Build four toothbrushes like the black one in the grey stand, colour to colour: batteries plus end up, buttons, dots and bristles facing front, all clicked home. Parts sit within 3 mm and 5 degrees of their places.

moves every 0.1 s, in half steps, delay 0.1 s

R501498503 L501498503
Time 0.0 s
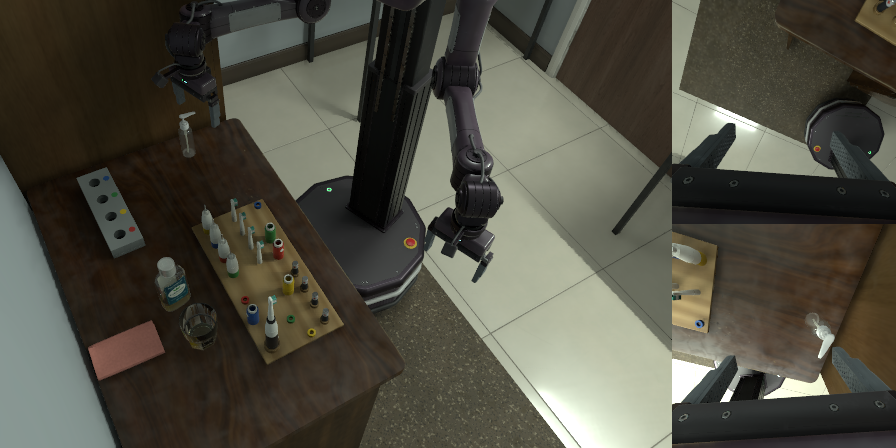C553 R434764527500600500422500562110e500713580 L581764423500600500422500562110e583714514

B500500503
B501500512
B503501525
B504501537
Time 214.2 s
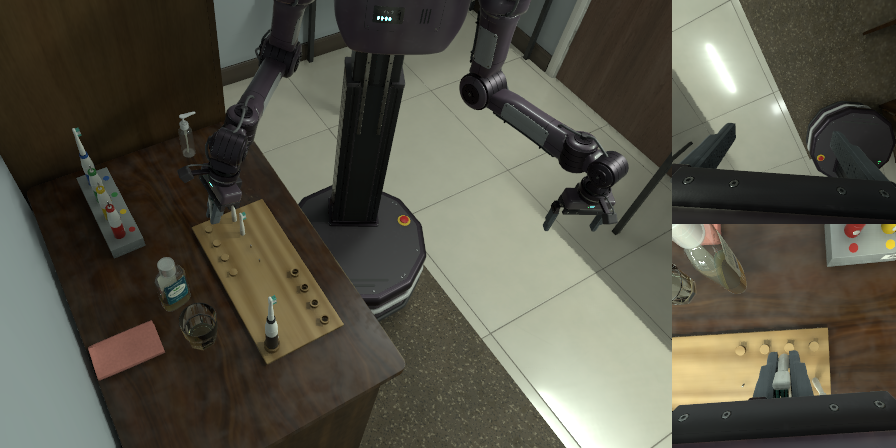C553 R446781461477596485447500585011e484737555 L667789469500600500400500496110e609740538

R388474544
R388474544
R388474544
R389474542
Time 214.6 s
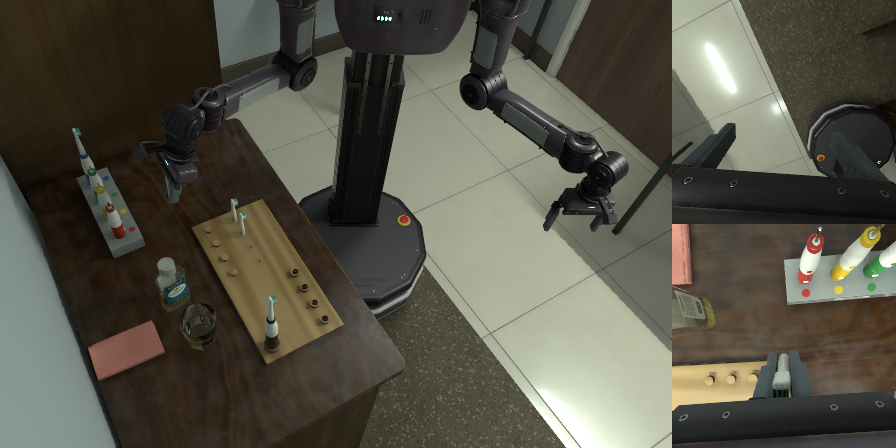C553 R422776470477596485447500585011e493739547 L667789468500600500400500496110e610740538

R389474542
R388474544
R388472544
R394474540
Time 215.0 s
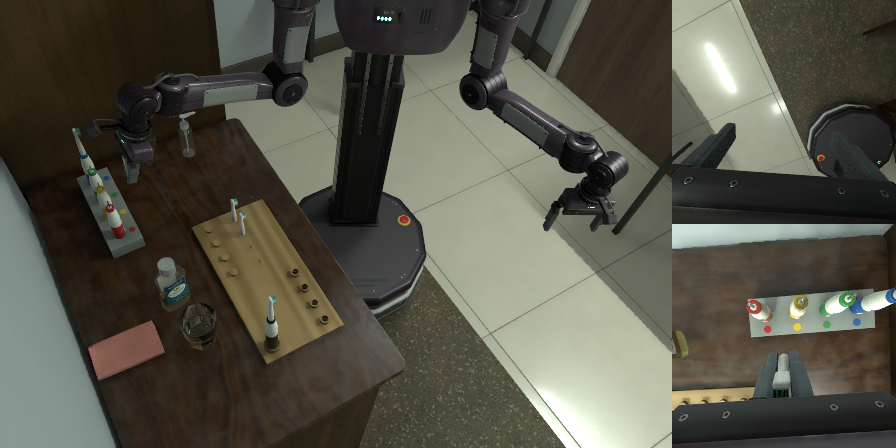C553 R397770480477596485447500585011e487739533 L667789468500600500400500496110e609740538

R404476537
R421484531
R441492524
R464500516
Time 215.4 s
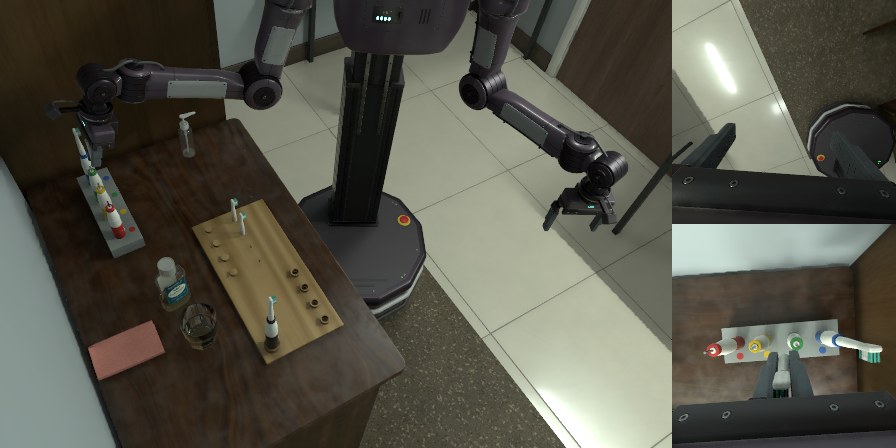C553 R378767487477596485447500585011e473736525 L667789468500600500400500496110e609740538

R483506510
R496506505
R499500502
hold
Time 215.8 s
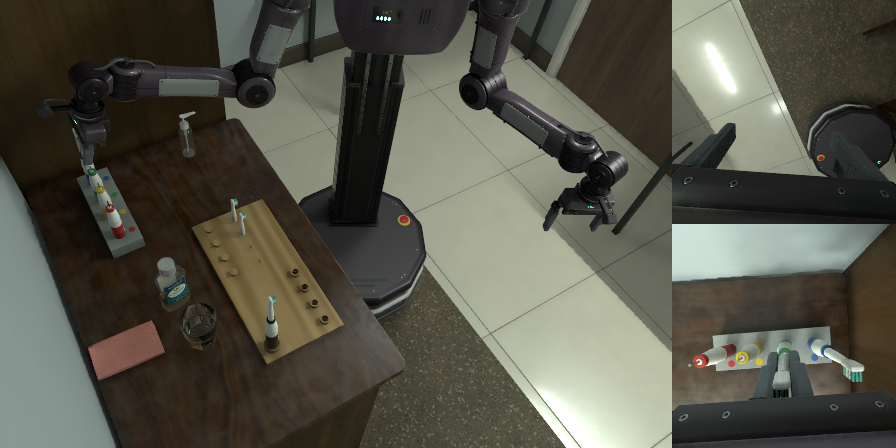C553 R374768488477596486447500585011e470735525 L667789468500600500400500496110e609740538

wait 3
R504498501
R504496501
R504496501
hold
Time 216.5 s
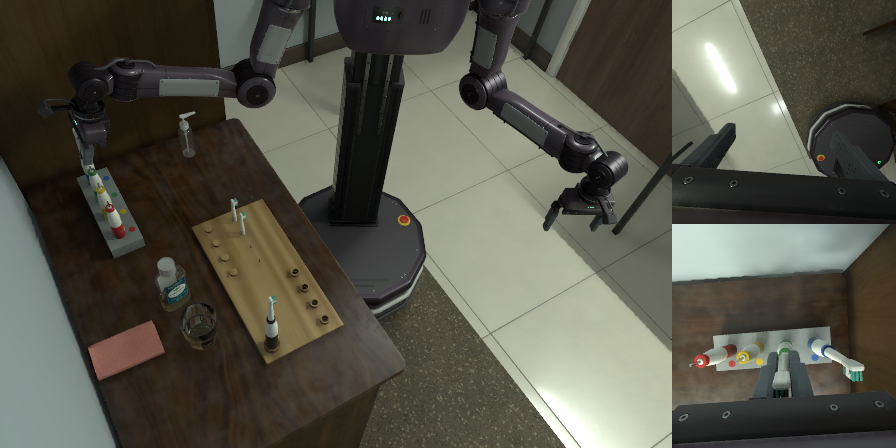C553 R374768488476596486448500585011e470735525 L667789468500600500400500496110e609740538

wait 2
R503504503
R503510503
R503510503
R501506503
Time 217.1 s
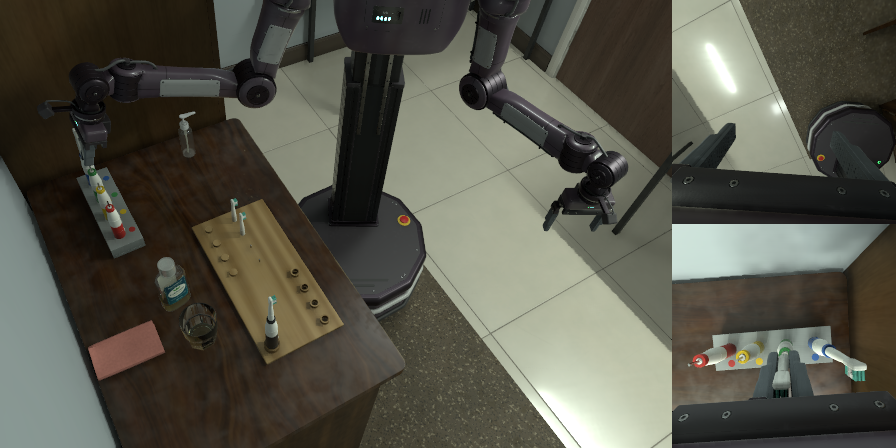C553 R374769488477596485448500585011e470735526 L667789468500600500400500496110e609740538

R501506503
R501504503
R502504501
R502504501
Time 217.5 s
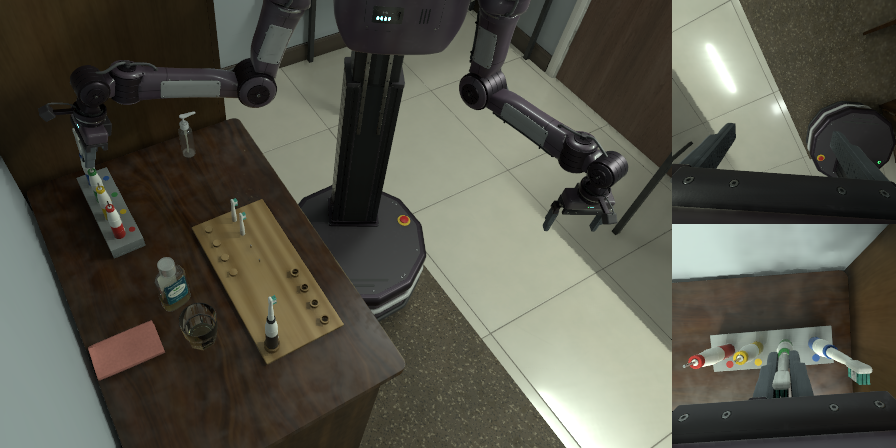C553 R374771488477596486448500585011e470735526 L667789468500600500400500496110e609740538

hold
hold
hold
R501504503
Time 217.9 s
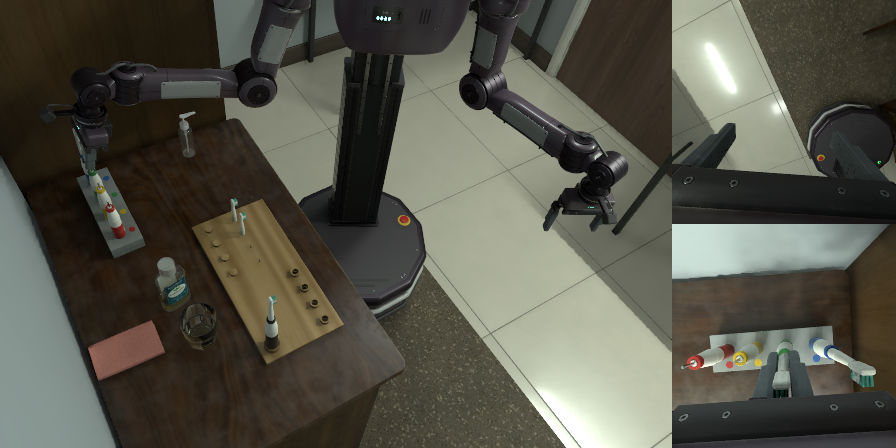C553 R374771488476596485448500585011e470735526 L667789468500600500400500496110e609740538

R501510503
R503514503
R503516503
R502516501
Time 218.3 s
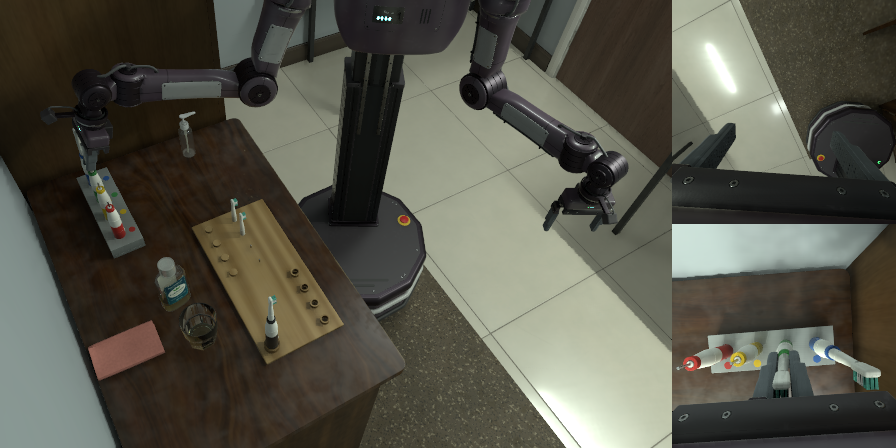C553 R375773488476596485448500585011e471735527 L667789469500600500400500496110e609740538

R502518501
R501522503
R501524503
hold
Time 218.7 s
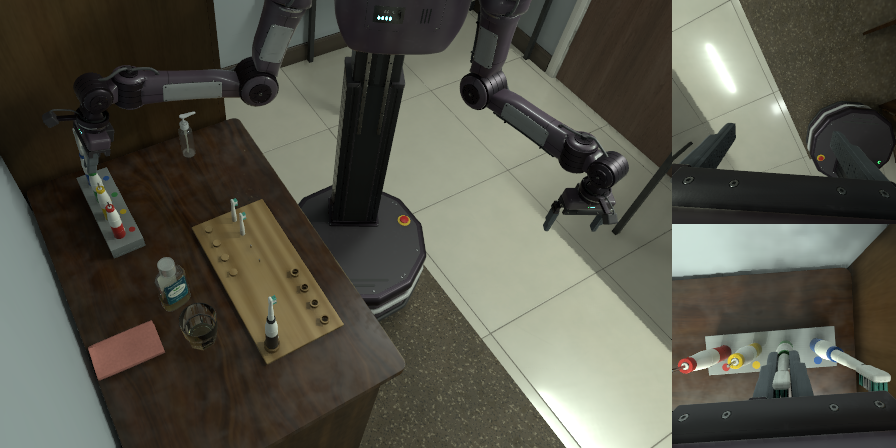C553 R374775488476596485448500585011e471735527 L667789469500600500400500496110e610740538

R504516501
R504508501
R501500503
R499494502
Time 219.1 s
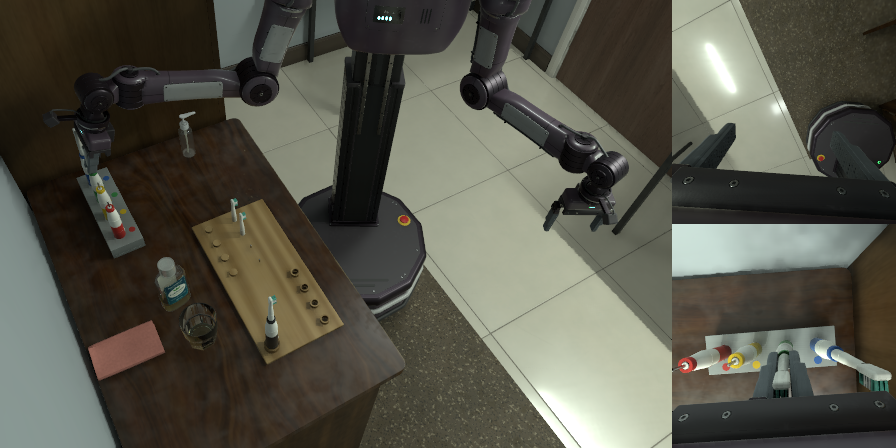C553 R375775488476596485448500585011e471736528 L667789469500600500400500496110e610740538

R501488503
hold
hold
R502496501
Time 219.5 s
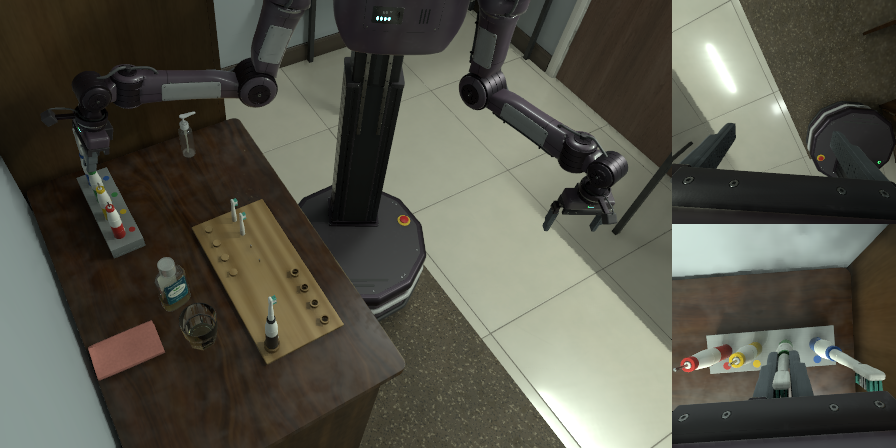C553 R374774488477596486448500585011e471735527 L667789468500600500400500496110e610740538

hold
hold
R501502503
R501504503
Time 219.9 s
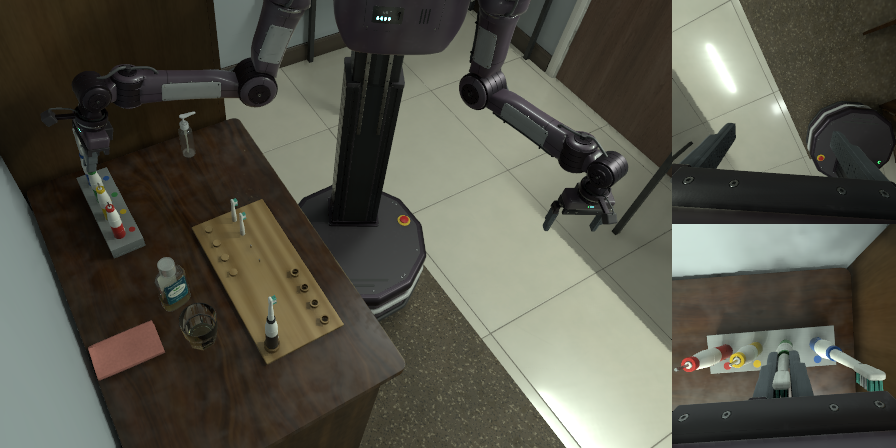C553 R374774488477596486448500585011e471735527 L667789468500600500400500496110e609740538

R501504503
R501502503500502500515
hold
R504500501500500500500
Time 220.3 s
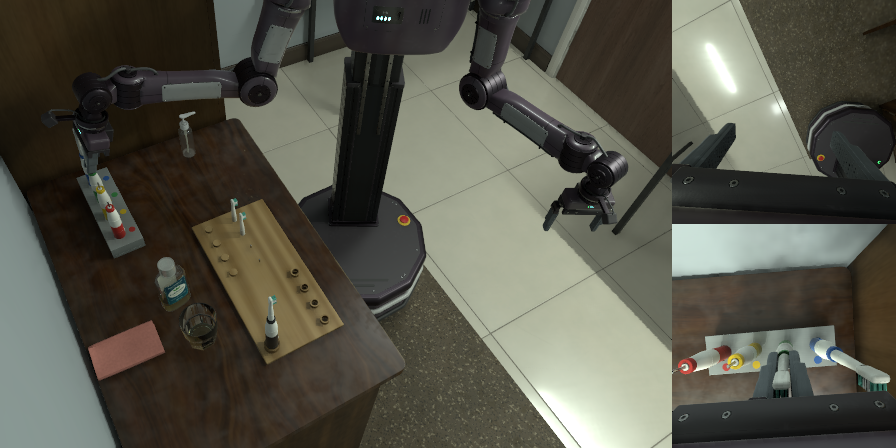C553 R374775488476596486448500586011e471735527 L667789468500600500400500496110e609740538

hold
hold
hold
R501496503
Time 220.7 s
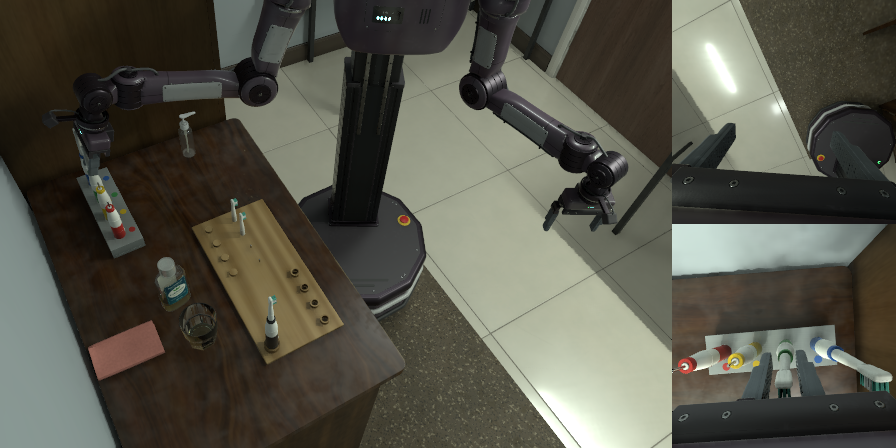C553 R375775488476596486448500585026e471735527 L667789468500600500400500496110e609740538

R510490508
R523484513
R542482513
R563484510
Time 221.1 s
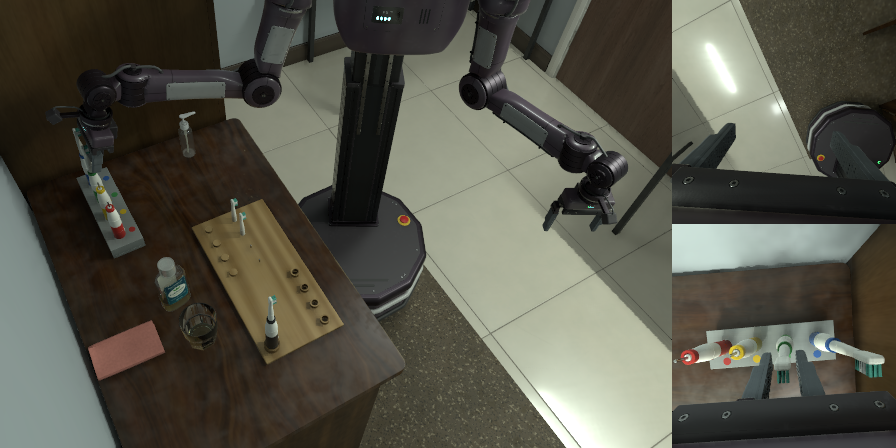C553 R378773490476596486448500585026e473736528 L667789468500600500400500496110e609740538

R588496496
R604508481
R612516473
R612518472
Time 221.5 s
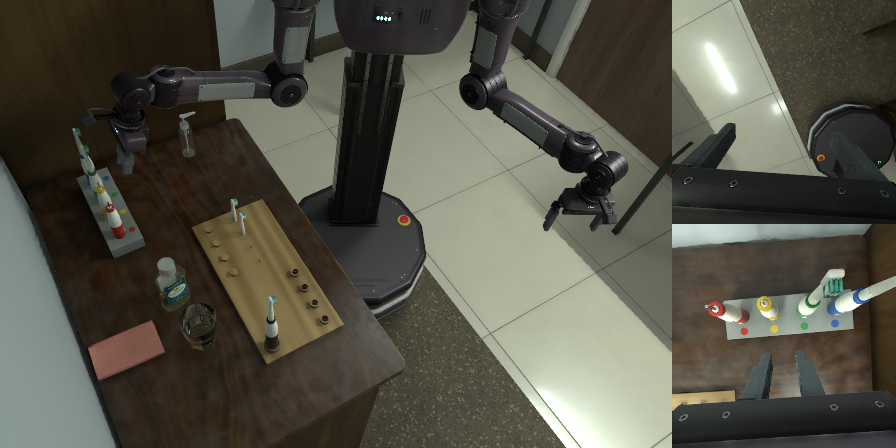C553 R398773488476596486448500585026e488739532 L667789468500600500400500496110e610740538

R612518472
R611518471
R611520471500502500500
R611520469
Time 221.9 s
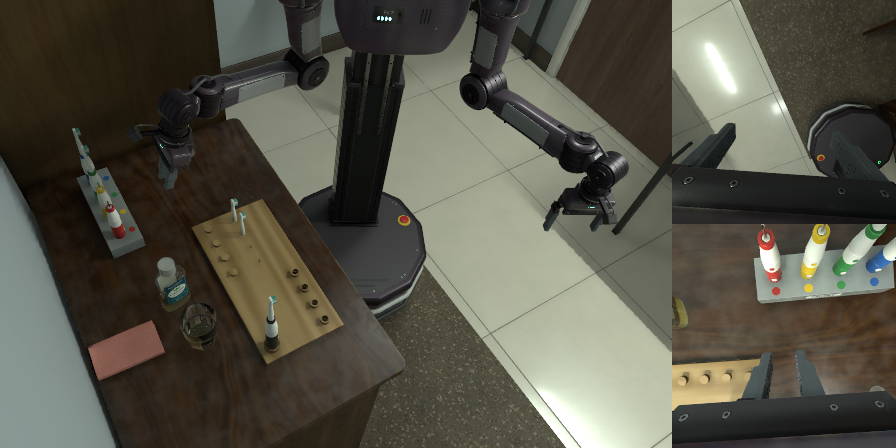C553 R423778481476596486448499586026e500739548 L667789469500600500400500496110e610740538

R611518471
R611518471499500497500
R604518470
R594518475
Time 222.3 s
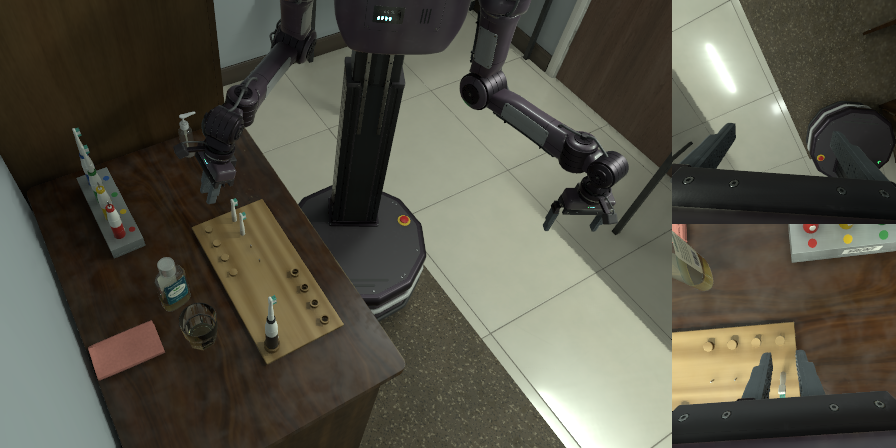C553 R447782475476596486449500586026e492734566 L667789469500600500400500496110e610740538

R574520482
R555520487
R532518491
R515516495
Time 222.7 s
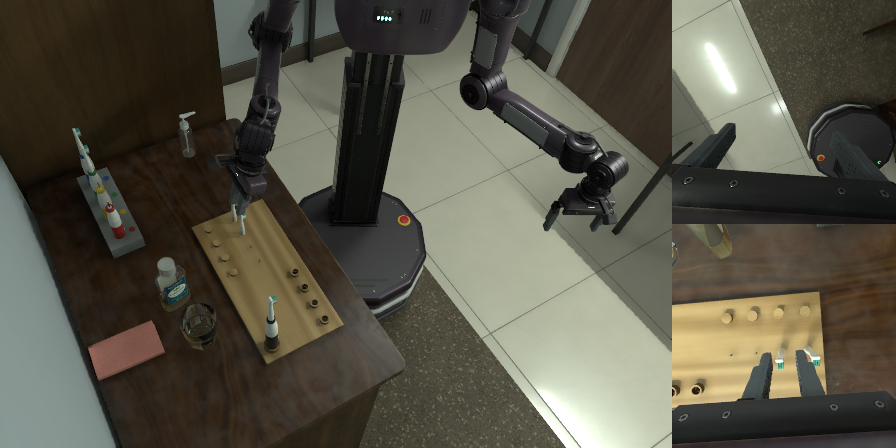C553 R463786471476596486449500586026e478731569 L667789468500600500400500496110e610740538

hold
hold
hold
hold
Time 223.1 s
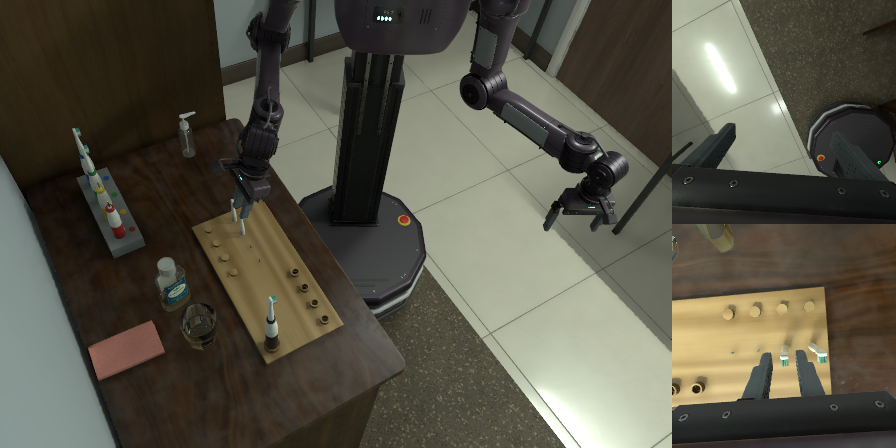C553 R464788470476596486449500586026e477731568 L667789468500600500400500496110e610740538

hold
hold
R497500501
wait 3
R499512502
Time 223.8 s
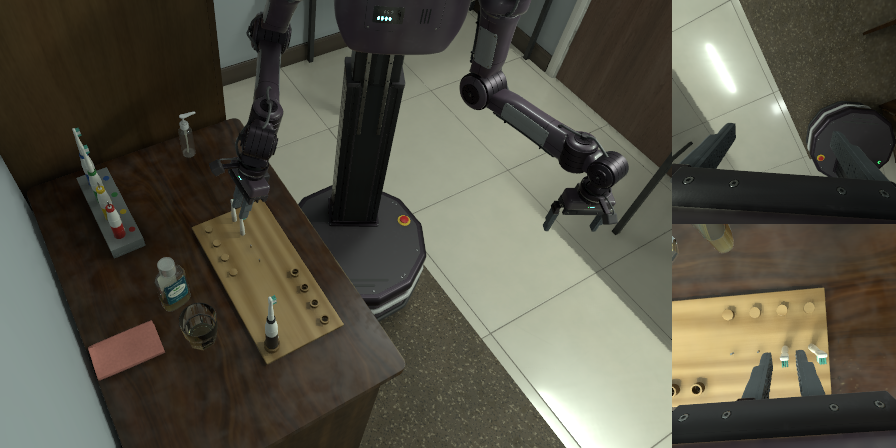C553 R463788470476596486449500586026e477732568 L667789468500600500400500496110e610740538

R499526502
R499544502e491500496
R500558500e488500493
R499560502
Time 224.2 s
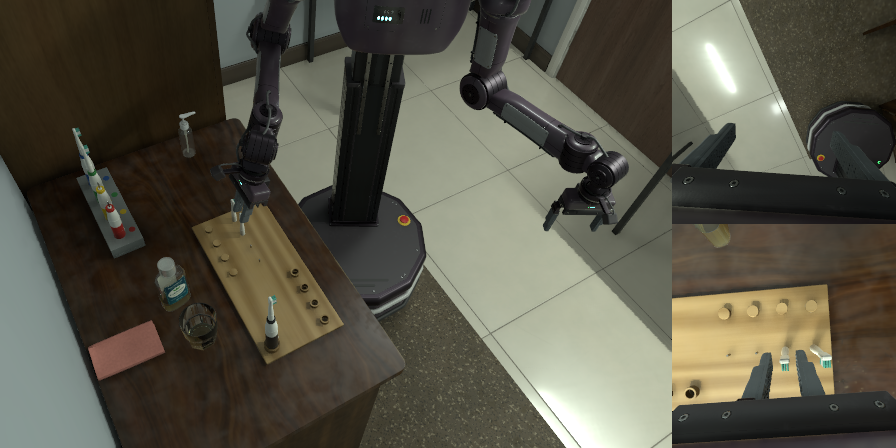C553 R464793470476596486449500586026e476732568 L667789469500600500400500496110e610740538

R499554502
R501542503
R501532503
R499522502
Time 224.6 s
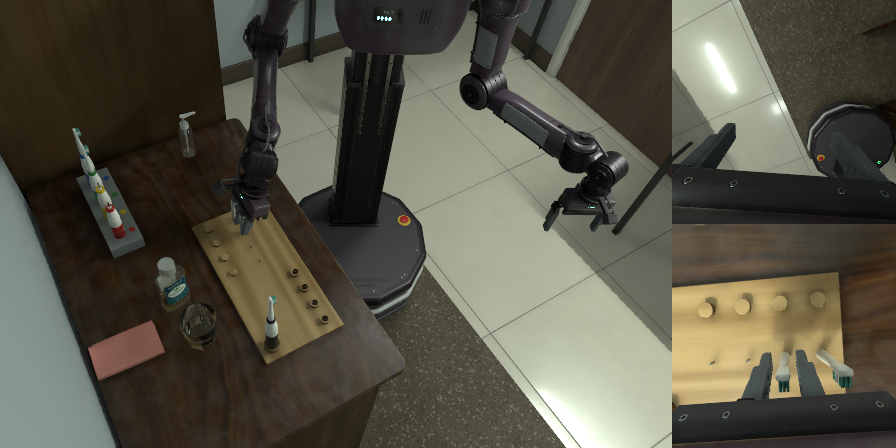C553 R463806470476596486449500586026e475732566 L667789468500600500400500496110e610740538

R499512502500500500474
R499504502
hold
hold
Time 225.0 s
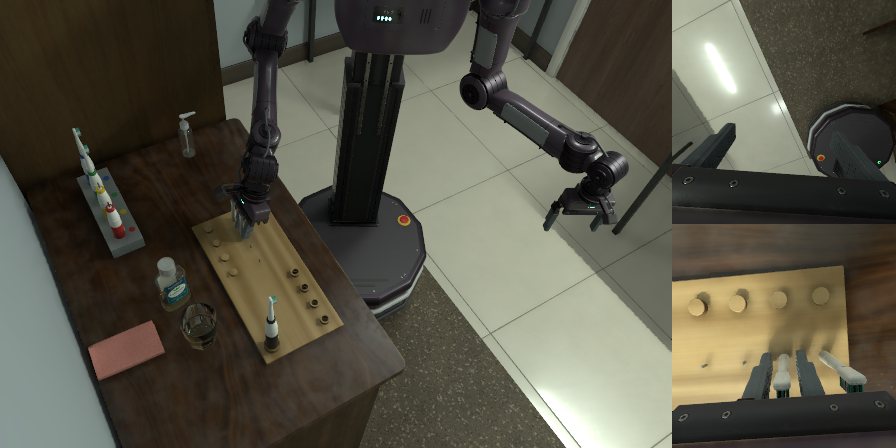C553 R463809470476596486449500586026e475732565 L667789468500600500400500496110e610740538

hold
hold
hold
hold
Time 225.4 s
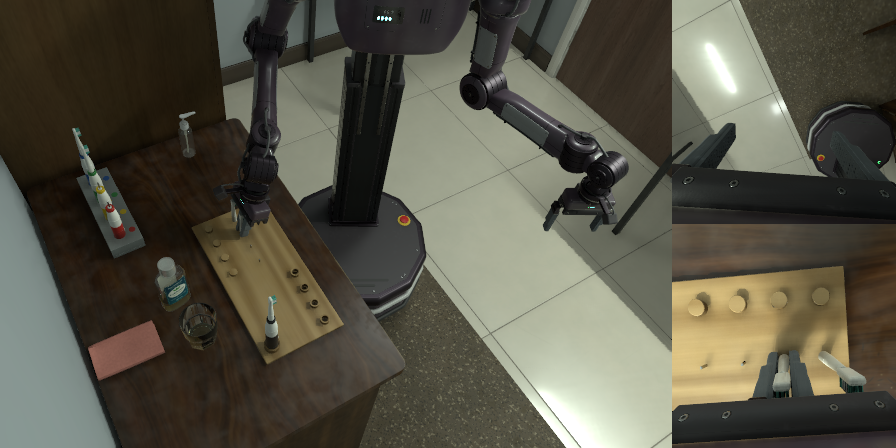C553 R463809470476596486449500586012e475732565 L667789468500600500400500496110e610740538

R500498500
R500486500
R499470502
R492446503
R481424503
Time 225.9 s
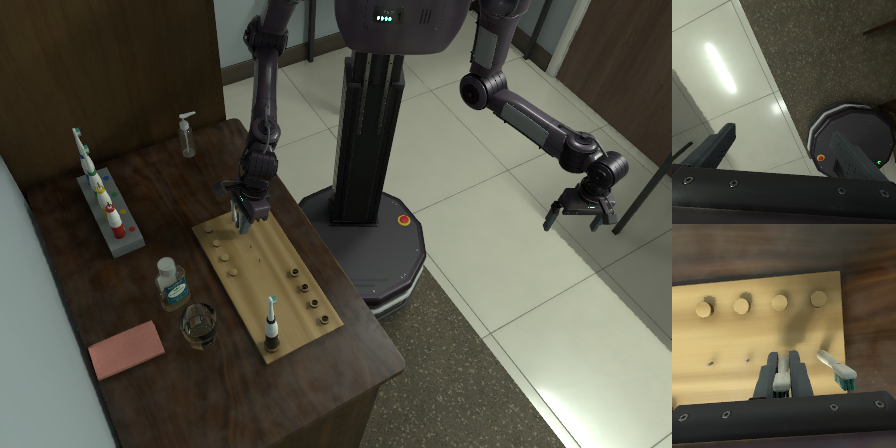C553 R463804470476596486449500586011e475732566 L667789468500600500400500496110e610740538

R454418503
R425422505
R403432507500500500500
R391444508
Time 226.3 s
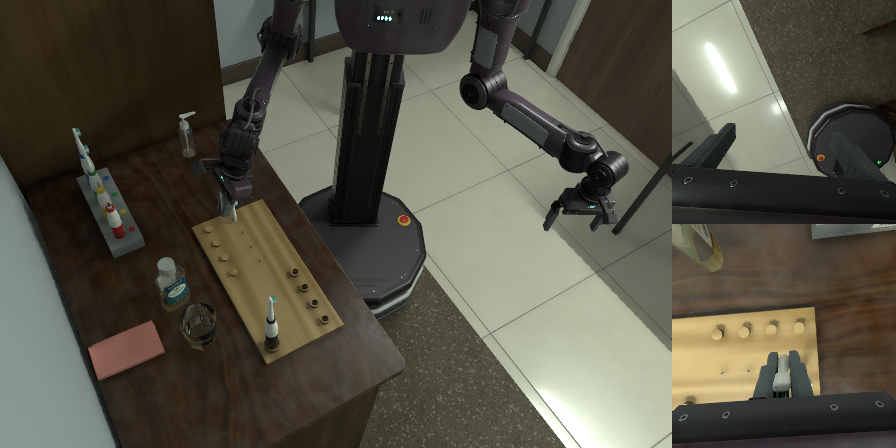C553 R451787471477596486449500586011e484734567 L667789469500600500400500496110e610740538

R386454511
R384462510
R382466509
R380464510
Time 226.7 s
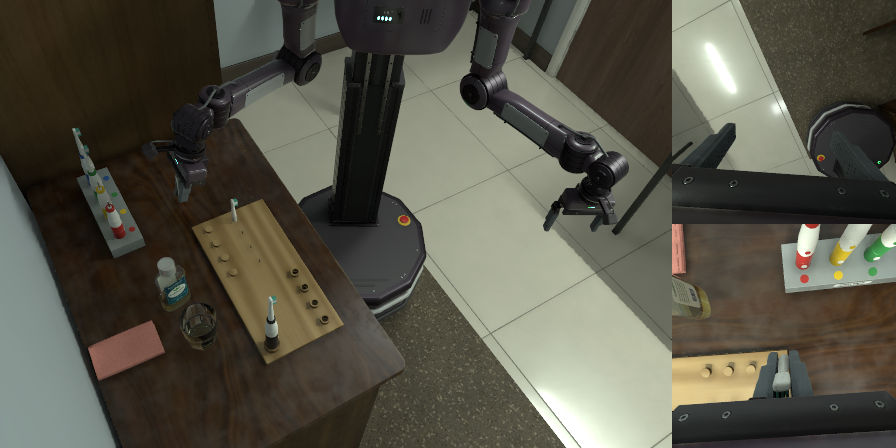C553 R426778472477596486449500586011e495739551 L667789468500600500400500496110e610740538

R380464510499498502500
R382466509
R387466507
R396468506
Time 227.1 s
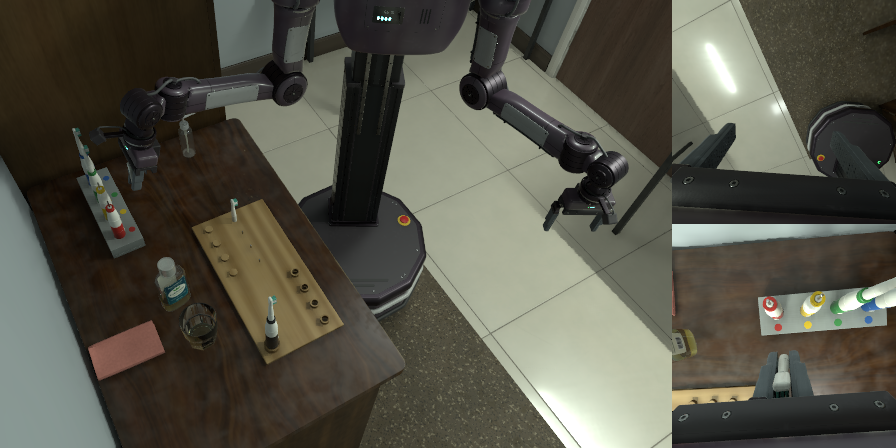C553 R401771474477596485448501585011e487739533 L667789468500600500400500496110e609740538

R415476507
R435486506
R459498505
R480506503
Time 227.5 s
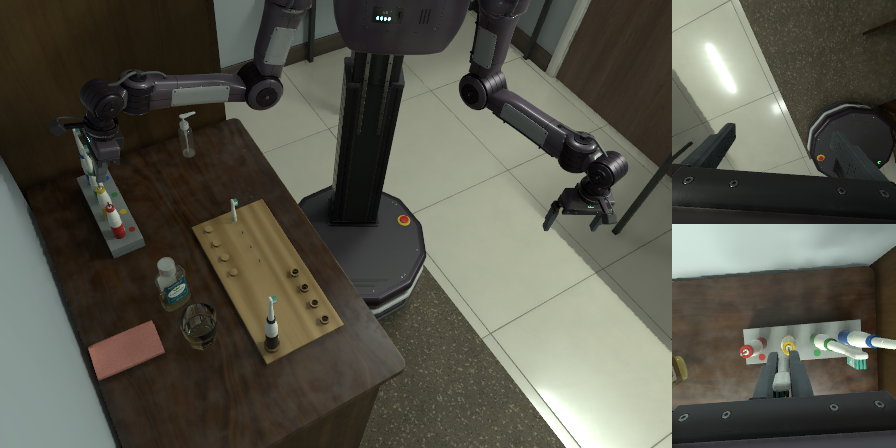C553 R383767475477596486448500585011e473736525 L667789468500600500400500496110e609740538

R495504502
hold
hold
hold
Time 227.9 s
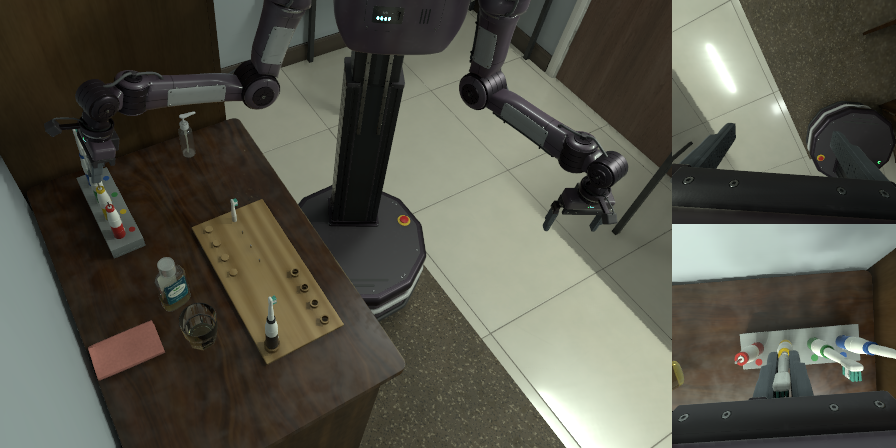C553 R382768475477596486448500585011e472735525 L667789468500600500400500496110e609740538

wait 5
R504502501
R504508501
R501508503
R501506503
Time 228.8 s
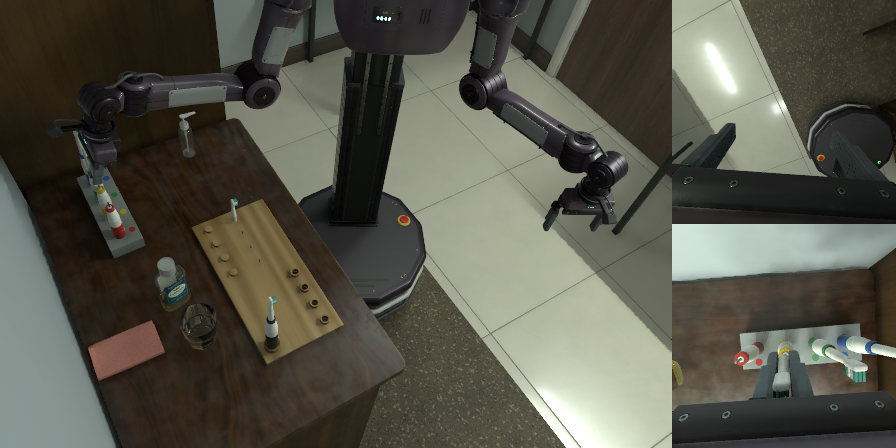C553 R382769475477596485448500585011e472735525 L667789468500600500400500496110e609740538

R501504503
R501504503
R501504503
R501504503
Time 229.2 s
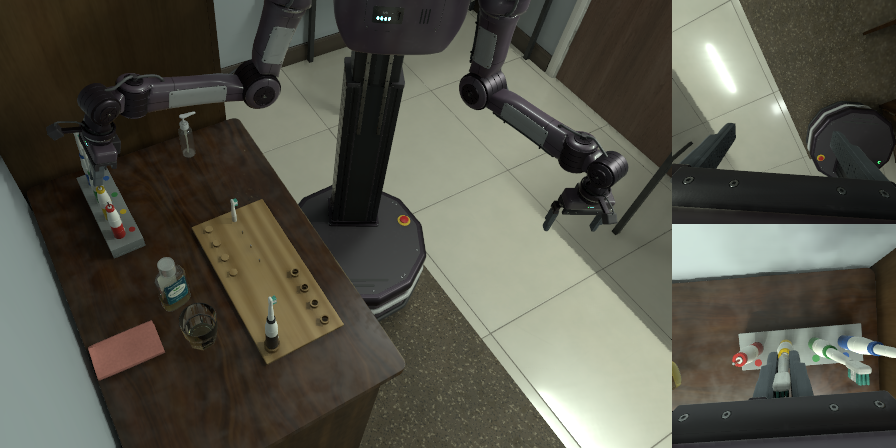C553 R382771475477596486448500585011e472736526 L667789468500600500400500496110e609740538

hold
hold
hold
R501504503
R501510503
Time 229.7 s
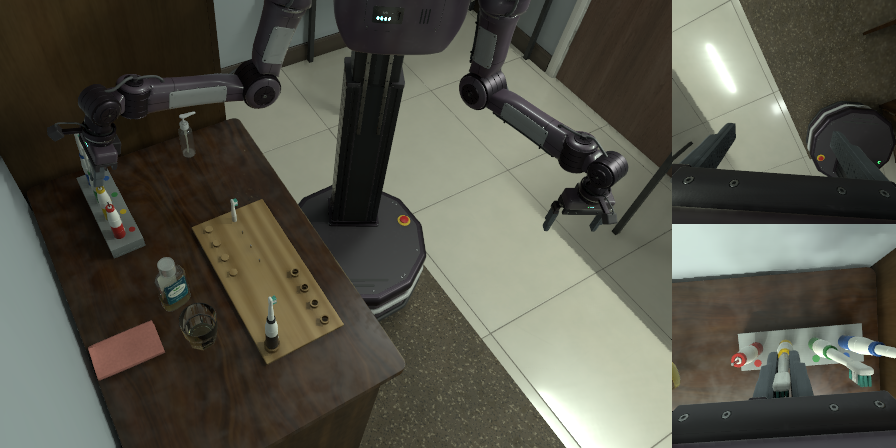C553 R382771475477596485448500585011e472736526 L667789468500600500400500496110e609740538

R502514501
R504516501
R501516503
R501516503
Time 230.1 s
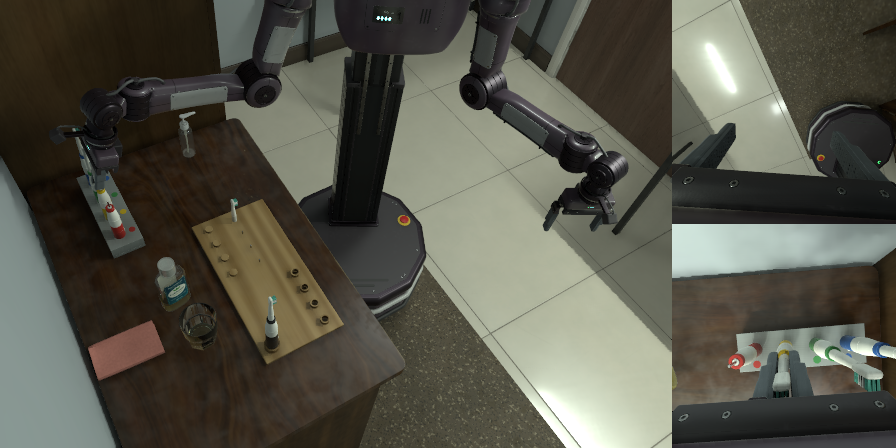C553 R382774475476596485448500585011e472736527 L667789469500600500400500496110e609740538

R501520503
R502524501
R502518501
R503516503
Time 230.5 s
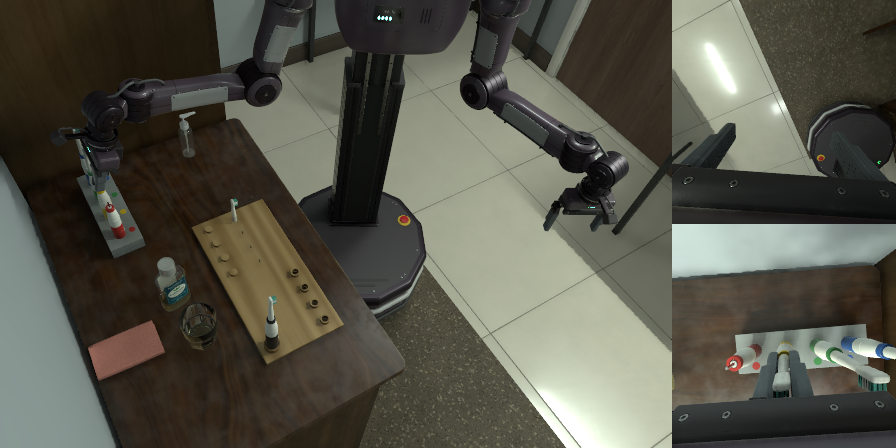C553 R382775475476596485448500585011e472736528 L667789469500600500400500496110e610739538

R501508503
R501500503
R501492503
R501488503
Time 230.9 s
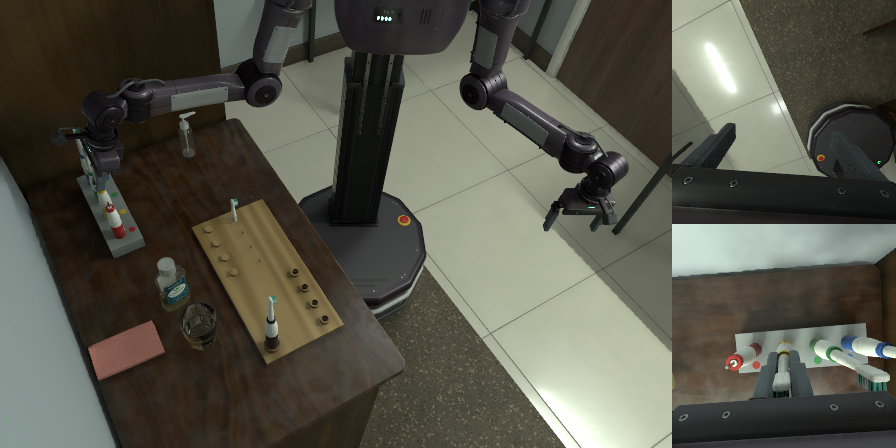C553 R382775475476596486448500585011e472736527 L667789468500600500400500496110e610740538

R501488503
hold
hold
hold
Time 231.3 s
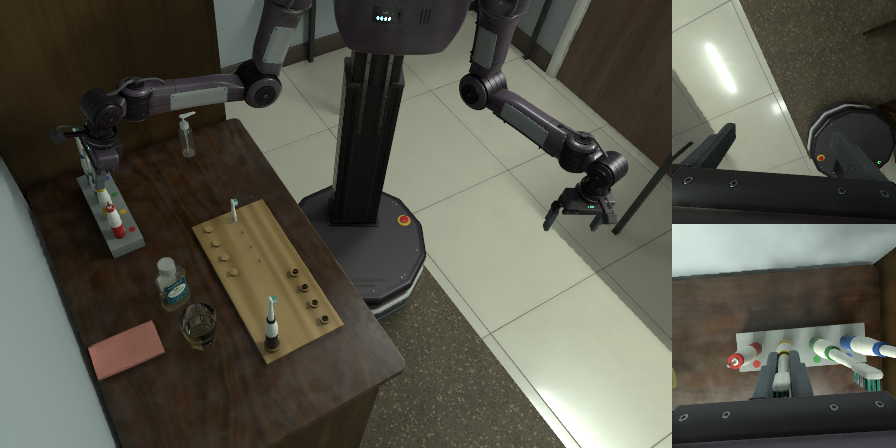C553 R382774475477596486448500585011e472736527 L667789469500600500400500496110e609740538

R500502500
R500504500
R501504503
R503502503500500500514
hold
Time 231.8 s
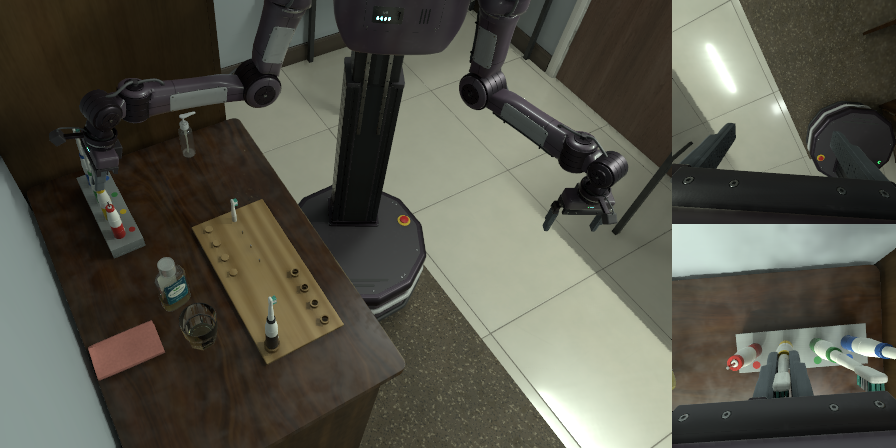C553 R382775475477596486448500585011e472736527 L667789468500600500400500496110e609740538

hold
hold
hold
hold
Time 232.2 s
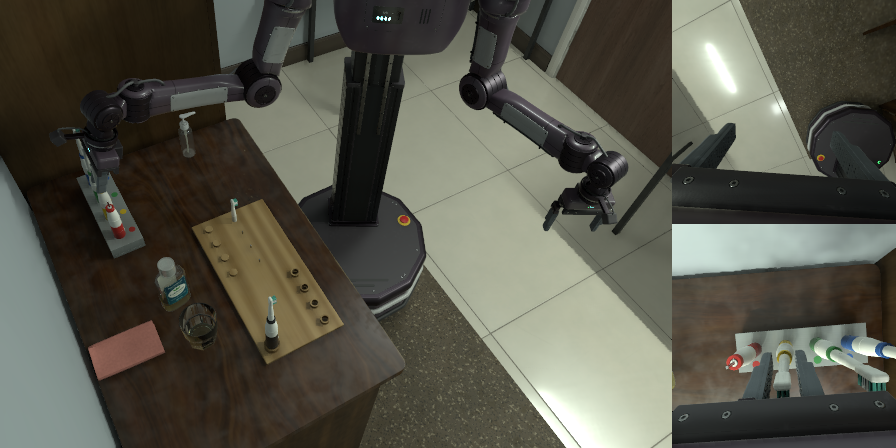C553 R382775475477596486448500585025e472736527 L667789468500600500400500496110e609740538

hold
R510494508
R523486513
R543482517499500504500
R564482519497500507500
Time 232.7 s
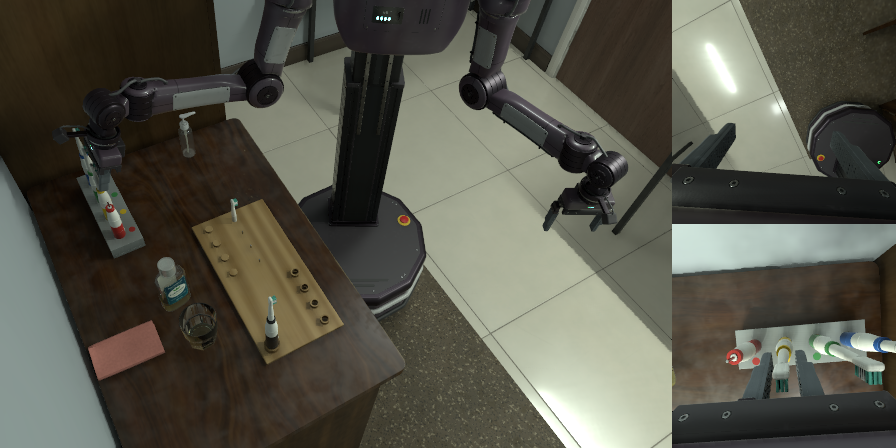C553 R384774476477596486448500585025e475737528 L667789468500600500400500496110e609740538

R587492513493500512500
R603502506489500517500
R609510502488500519500
R610512500489502517500e528476651
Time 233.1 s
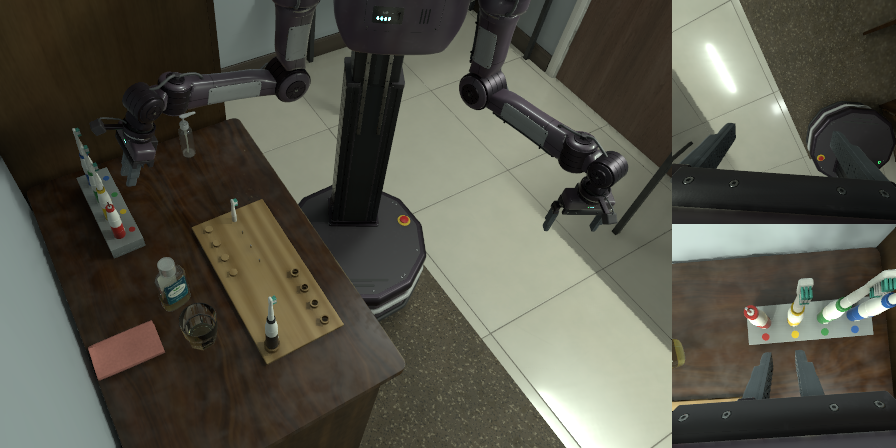C553 R402772479468593481448500585025e492740540 L667789468500600500400500496110e609740538

R611514501
R613518502
R615520503503500493500
R616522505508500486500
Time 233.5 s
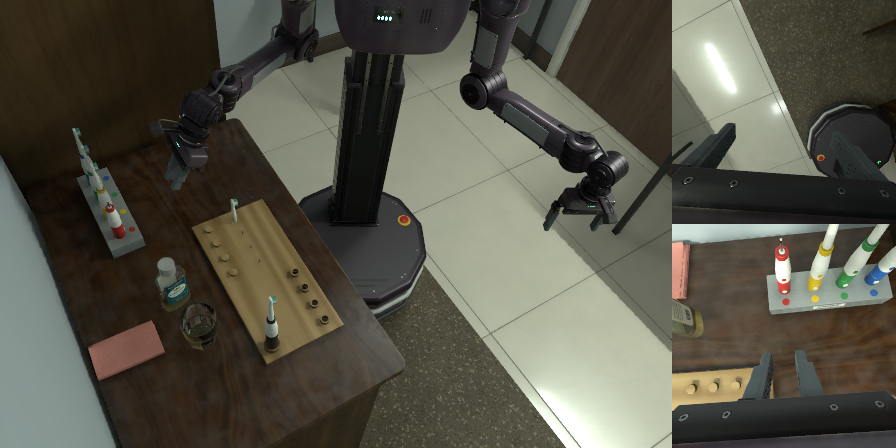C553 R427775479460589477449500586025e491732571 L667789469500600500400500496110e610740538

R608524504509500482500
R595530503509500482500
R572534503508500486500
R546536503506500490500
